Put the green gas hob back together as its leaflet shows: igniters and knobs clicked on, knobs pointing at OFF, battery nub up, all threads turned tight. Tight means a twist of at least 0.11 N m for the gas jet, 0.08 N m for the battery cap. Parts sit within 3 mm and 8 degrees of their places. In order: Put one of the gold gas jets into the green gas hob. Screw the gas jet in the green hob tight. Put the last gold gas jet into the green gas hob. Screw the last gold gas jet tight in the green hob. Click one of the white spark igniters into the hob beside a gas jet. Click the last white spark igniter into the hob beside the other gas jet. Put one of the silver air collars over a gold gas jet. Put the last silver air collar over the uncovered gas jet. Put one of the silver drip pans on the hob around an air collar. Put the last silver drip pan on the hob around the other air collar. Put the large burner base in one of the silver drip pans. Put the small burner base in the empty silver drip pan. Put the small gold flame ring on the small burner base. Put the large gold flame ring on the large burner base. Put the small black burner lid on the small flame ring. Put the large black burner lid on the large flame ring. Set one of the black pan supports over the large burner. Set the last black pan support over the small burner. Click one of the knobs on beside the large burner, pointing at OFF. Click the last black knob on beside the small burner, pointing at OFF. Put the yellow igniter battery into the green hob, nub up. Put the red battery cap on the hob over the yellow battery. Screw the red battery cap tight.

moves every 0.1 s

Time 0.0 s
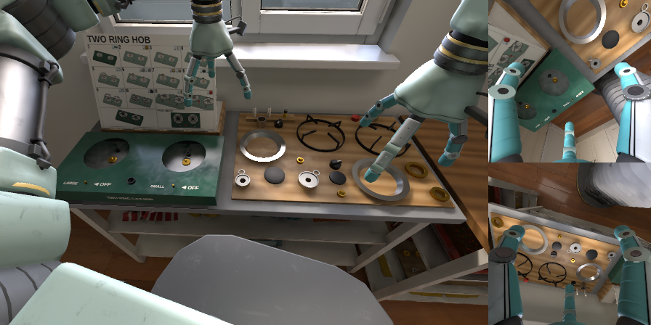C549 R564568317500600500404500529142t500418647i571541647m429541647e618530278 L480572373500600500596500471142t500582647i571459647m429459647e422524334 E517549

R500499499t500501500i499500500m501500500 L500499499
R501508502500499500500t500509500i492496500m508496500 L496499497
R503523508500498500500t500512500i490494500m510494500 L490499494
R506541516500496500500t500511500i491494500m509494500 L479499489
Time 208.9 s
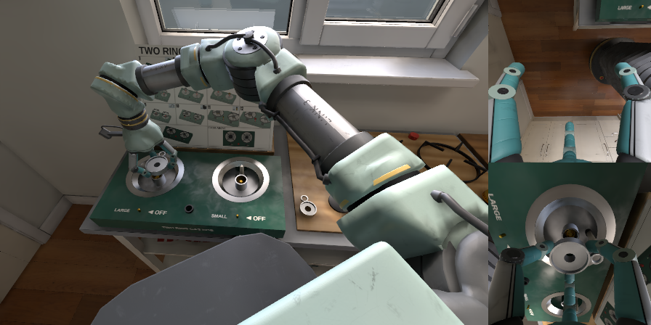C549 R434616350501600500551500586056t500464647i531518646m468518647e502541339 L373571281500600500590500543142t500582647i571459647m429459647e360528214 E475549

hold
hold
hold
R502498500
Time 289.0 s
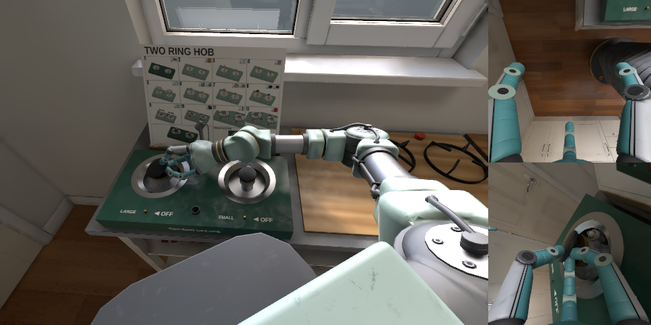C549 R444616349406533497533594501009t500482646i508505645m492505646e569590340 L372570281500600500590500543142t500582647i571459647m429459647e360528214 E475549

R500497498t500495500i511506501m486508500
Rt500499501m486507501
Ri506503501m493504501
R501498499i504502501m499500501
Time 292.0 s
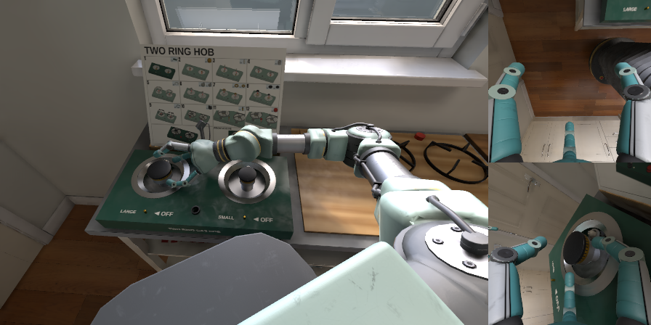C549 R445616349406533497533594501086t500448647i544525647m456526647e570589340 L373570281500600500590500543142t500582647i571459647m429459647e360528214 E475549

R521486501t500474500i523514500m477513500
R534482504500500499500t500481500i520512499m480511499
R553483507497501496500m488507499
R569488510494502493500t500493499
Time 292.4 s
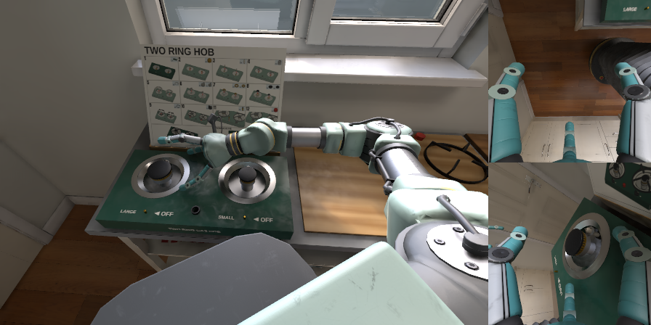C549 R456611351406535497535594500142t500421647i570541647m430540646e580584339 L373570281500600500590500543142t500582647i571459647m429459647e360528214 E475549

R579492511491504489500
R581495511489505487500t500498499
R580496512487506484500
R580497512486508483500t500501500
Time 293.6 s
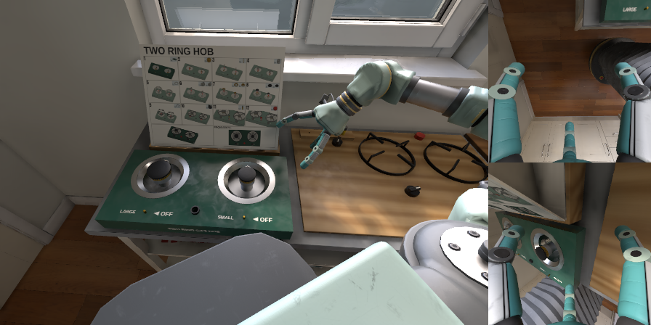C549 R542609365445584498570544444142t500418646i571541647m429541646e620557312 L372569282500600500590500543142t500582647i571459647m429459647e359528214 E475549

R579499513492518478500
R579499513493518478500
R580499513494518478500
R580499514495517479500
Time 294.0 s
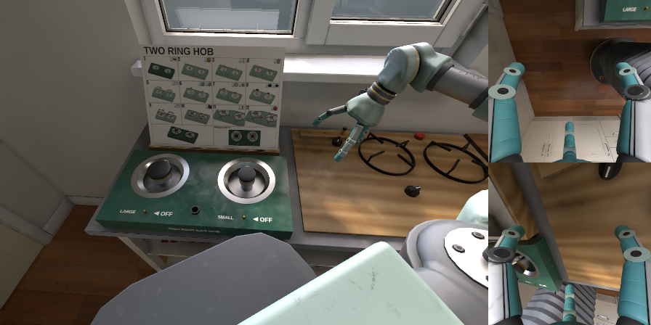C549 R571609370468595499564521426142t500418646i571541647m429541646e623554308 L372569282500600500590500543142t500582647i571459647m429459647e359528215 E475549

R581499514497517480500
R581501514498516482500
R580506513499514484500
R577512513499512486500
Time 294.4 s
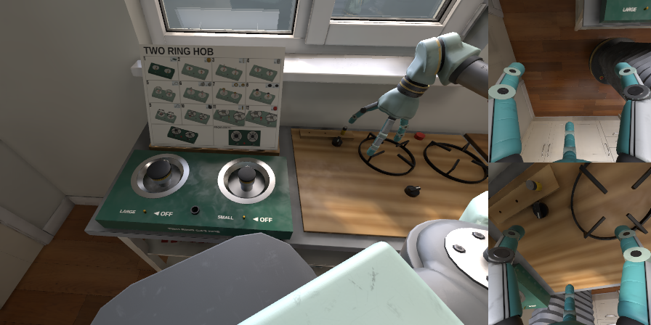C549 R600610375489599500551506414142t500418646i571541647m429541646e624554306 L372569282500600500590500543142t500582647i571459647m429459647e359528215 E475549

R563523514499509489500
R546531517500506492500
R525529524500503495500e483510526
R512520528e479508531
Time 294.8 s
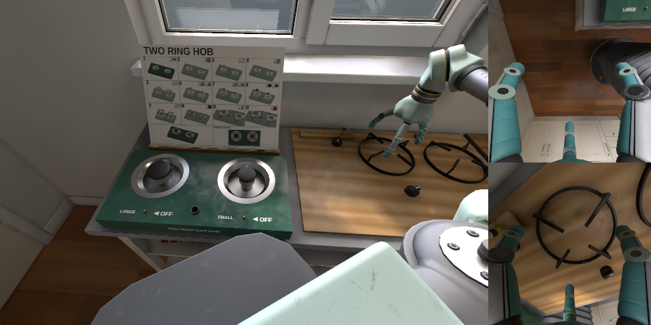C549 R619620381498600499543500410142t500418646i571541647m429541646e621556311 L372569282500600500590500543142t500582647i571459647m429459647e359528215 E475549

R502508522e481506525
R500502511
hold
hold
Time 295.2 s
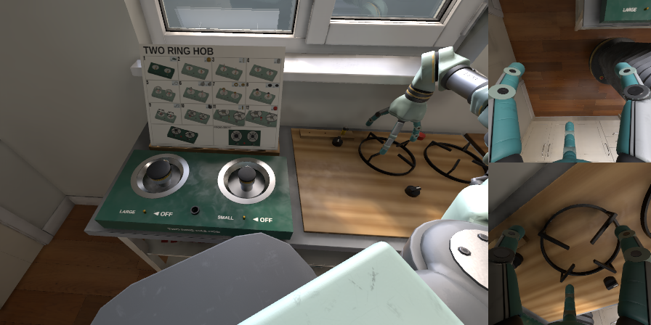C549 R620622387499600499543500410142t500418646i571541647m429541646e617557316 L372569281500600500590500543142t500582647i571459647m429459647e359528214 E475549

hold
hold
hold
R499499500
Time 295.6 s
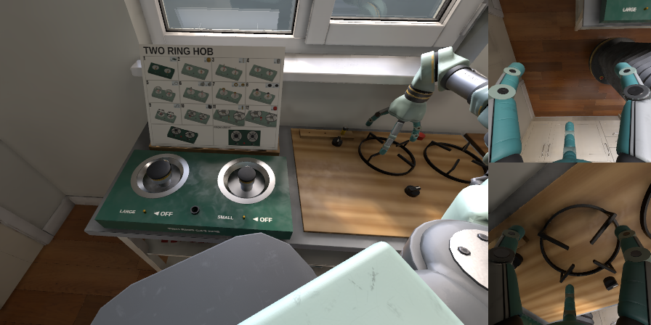C549 R620622387500600500543500410142t500418646i571541647m429541646e616557317 L372569282500600500590500543142t500582647i571459647m429459647e359528214 E475549

R498499500
hold
hold
hold
R500505497
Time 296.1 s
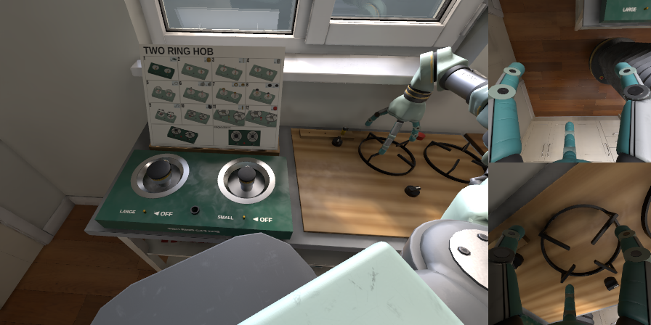C549 R620622387500600500543500410142t500418646i571541647m429541646e616558317 L372569282500600500590500543142t500582647i571459647m429459647e359528214 E475549

R500511495
R501518495
R501519496
R500514498
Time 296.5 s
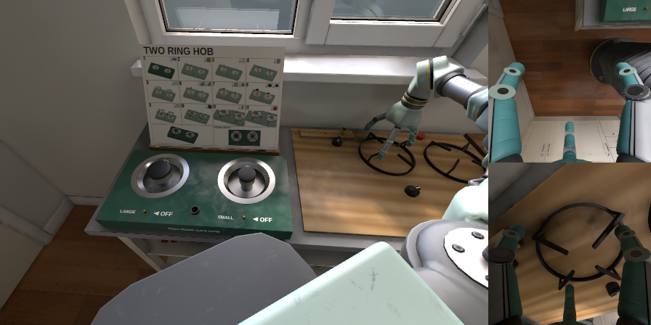C549 R620628386500600500543500410142t500418646i571541647m429541646e616559316 L372569282500600500590500543142t500582647i571459647m429459647e359528214 E475549

hold
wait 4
R500498498
hold
hold
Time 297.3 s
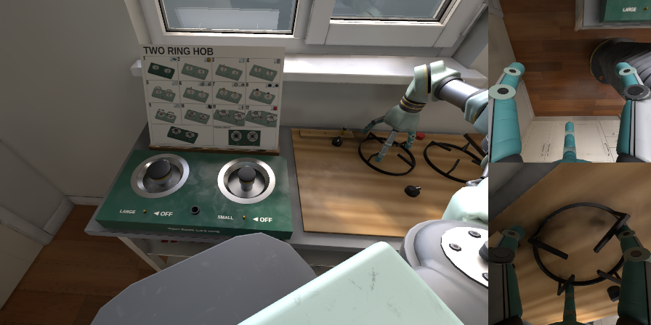C549 R620630386500600500543500410142t500418646i571541647m429541646e616559316 L372569282500600500590500543142t500582647i571459647m429459647e359528214 E475549

hold
Rt500509500i493495500m508495500
Rt500513500i490494500m511493500
Rt500511500i490494500m510494500
Rt500508500i491495500m510494500
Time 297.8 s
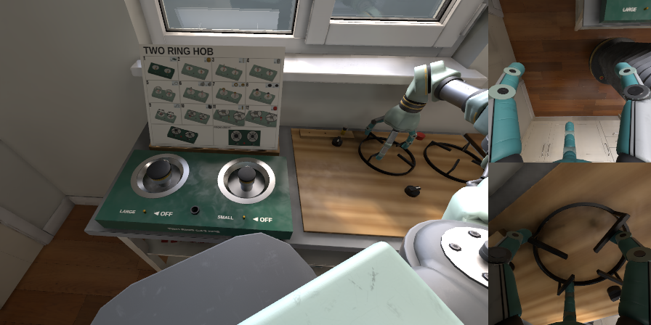C549 R620630386500600500543500410124t500429646i561536647m440535646e616559316 L372569282500600500590500543142t500582647i571459647m429459647e359528214 E475549

Rt500495500i490494500m499500500
Ri490493500m498500500
Rt500500501i500498500m503497501
Rt500509502i495495501m512493501
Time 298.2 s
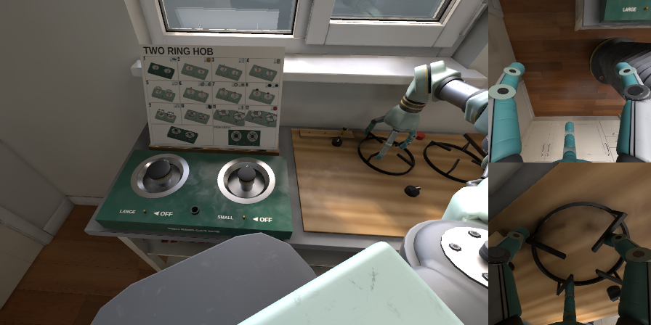C549 R620630386500600500543500410120t500426647i554533647m442534647e616559316 L372569282500600500590500543142t500582647i571459647m429459647e359528214 E475549

Rt500515502i489492501m518489501
Rt500516502i486490501m518489500
hold
hold
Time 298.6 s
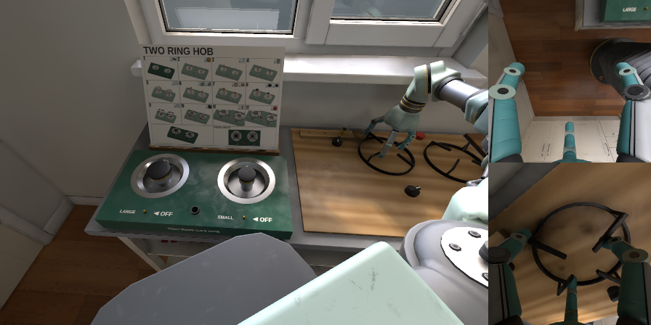C549 R620630386500600500543500410107t500428647i546532648m455533647e616559316 L372569282500600500590500543142t500582647i571459647m429459647e359528214 E475549

Ri493491500m507490500
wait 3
R499487489
R498475480
R495459473
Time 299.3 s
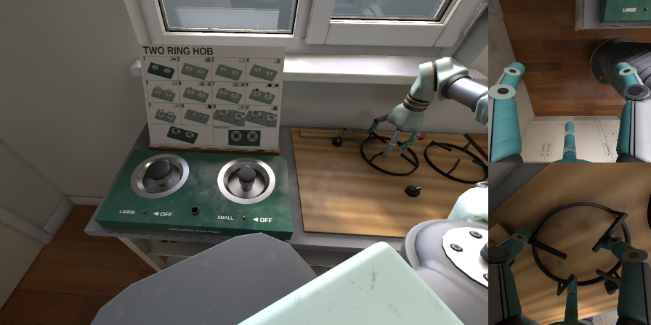C549 R620625382500600500543500410107t500428647i546532648m455533647e619558313 L372569281500600500590500543142t500582647i571459647m429459647e359528214 E475549

R488450473
R469450475500499500500
R448458477500498500500
R432472478500497500500
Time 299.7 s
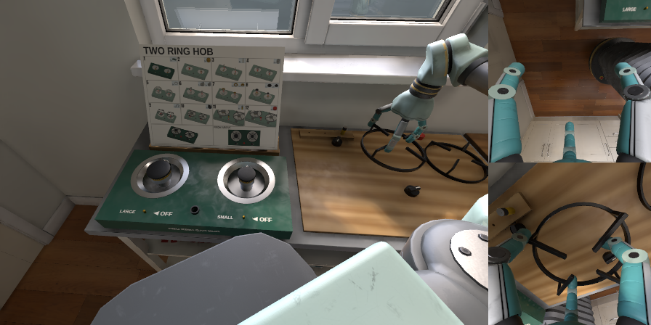C549 R607610374500600501545501411107t500428647i546532648m455533647e624553305 L372569282500600500590500543142t500582647i571459647m429459647e359528215 E475549

R425484477499497500500
R423492477499497500500
R422496477499496500500
R422498478499496500500
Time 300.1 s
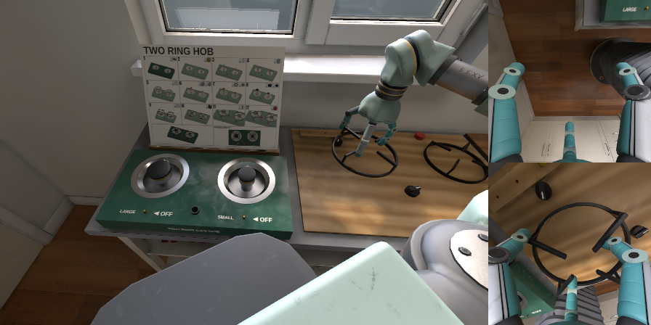C549 R580607366501600501548500413107t500428647i546532648m455533647e623554308 L372569282500600500590500543142t500582647i571459647m429459647e359528215 E475549

R422498479499496501500
R421498481499496501500e471507539
R421498482500495501500e463506543
R421498484500495500500
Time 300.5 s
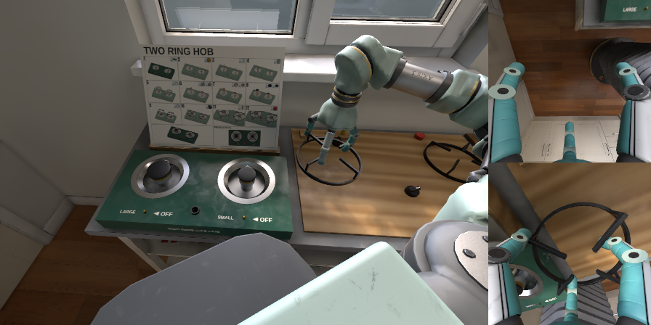C549 R552607359500600501553500415107t500428647i546532648m455533647e613556320 L372570282500600500590500543142t500582647i571459647m429459647e359528214 E475549

R421498485500495500500
R421498486499496500500
R421497488500496501500
R421497490500495501500
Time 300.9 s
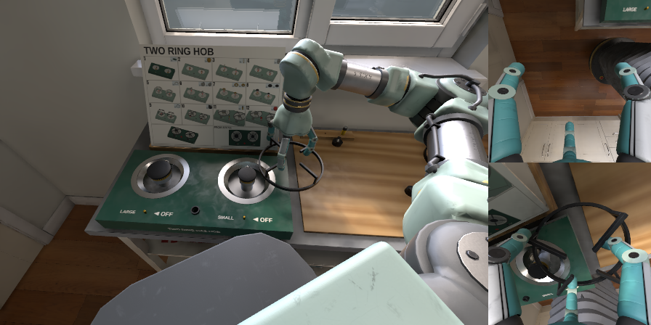C549 R524607355500600500558500418107t500428647i546532648m455533647e594559337 L372570281500600500590500543142t500582647i571459647m429459647e360528214 E475549

R421498491500495501500
R421498493500495500500
R421498494500496500500
R421497496500496500500
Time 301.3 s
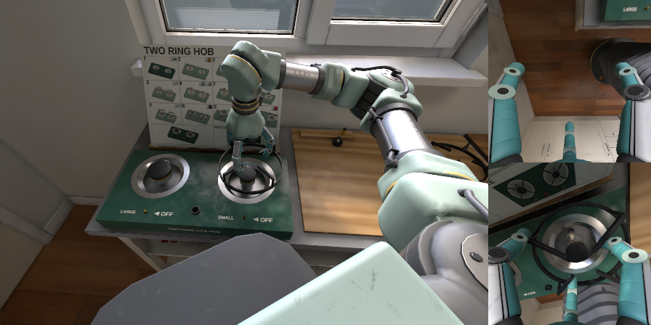C549 R495607352501600500562500422107t500428647i546532648m455533647e568561348 L372570281500600500590500543142t500582647i571459647m429459647e360528214 E475549

R421498497500497501500
R421498498500497501500
R422498499500497501500
R422497500500497501500
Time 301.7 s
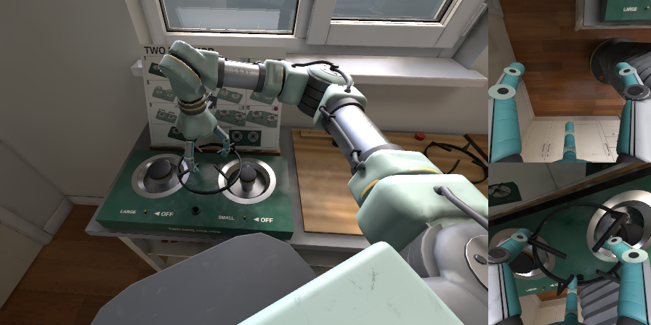C549 R466607352501600500565499424107t500428647i546532648m455533647e539559350 L373570281500600500590500543142t500582647i571459647m429459647e360528214 E475549

R423498501500497501500
R428497502e424497481
R436498502e431496478
R448498502e443497477
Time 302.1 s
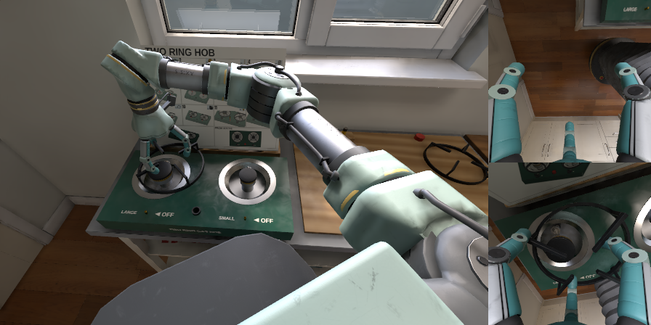C549 R441608353500600499567499425107t500428647i546532648m455533647e513558345 L373570281500600500590500543142t500582647i571459647m429459647e360528214 E475549

R461499502
R478497501
R492498500
hold
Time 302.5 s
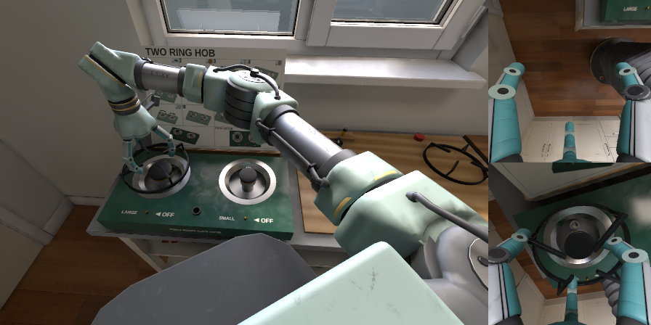C549 R432608353500600500567500425107t500428647i546532648m455533647e502557339 L373571281500600500590500543142t500582647i571459647m429459647e360529214 E475549

hold
hold
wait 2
R503498500
hold
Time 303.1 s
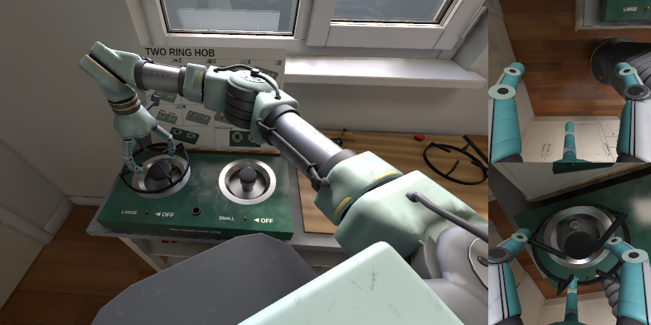C549 R432608353500600500567500426107t500428647i546532648m455533647e502557340 L373571281500600500590500543142t500582647i571459647m429459647e360529214 E475549

hold
R502498499
hold
hold
R502498499
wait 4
R502507499
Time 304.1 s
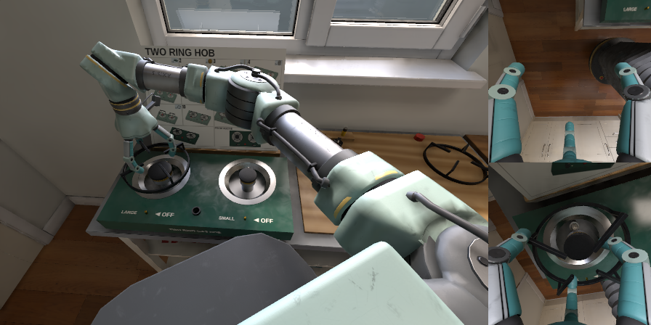C549 R433609353500600500567500426107t500428647i546532648m455533647e502557340 L373571281500600500590500543142t500582647i571459647m429459647e360529214 E475549

R502515499
R503521500
R502518500500501500500
R502514500
